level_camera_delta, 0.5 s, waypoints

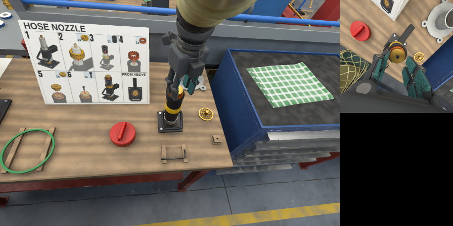R 75 367 328, 2 100 3, 89 -3 45, 44. Camera 599, 10 84 54, 99 -11 0

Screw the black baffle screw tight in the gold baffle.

R498435491533500497500
